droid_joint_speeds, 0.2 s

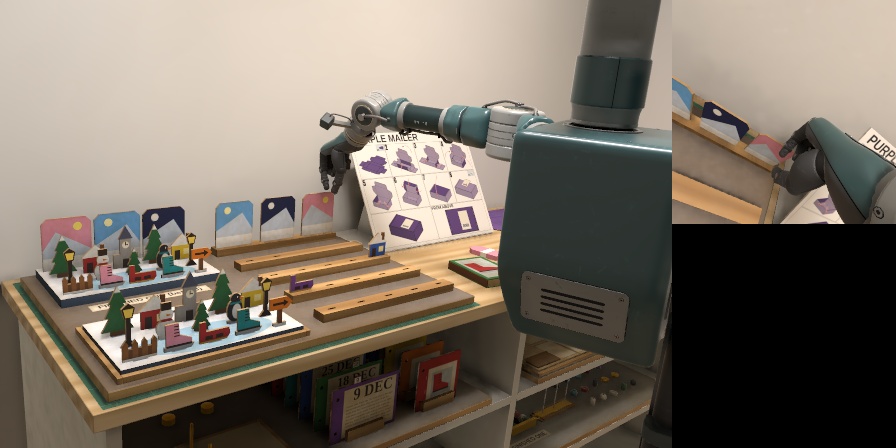R joints 91 54 -89 51 -107 53 -154, 714 -500 960, 6 -2 -100, 92 -39 7, 8, tips 15 31 124, 15 63 126, 7 44 75, -10 40 66, -22 39 59. Torso joints 639. Base. Camera -88 752 1280, 51 -82 -27, -84 -54 6

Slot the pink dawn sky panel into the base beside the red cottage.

[-0.02, -0.03, 0.02, -0.12, 0.05, -0.03, -0.10, 0.92, 0.000, 0.000, 0.000, 0.000, 0.000, 0.000, 0.000, 0.000, 0.000, 0.000, 0.000, 0.000, 0.000, 0.000, 0.000, 0.000, 0.000, 0.000, 0.00]
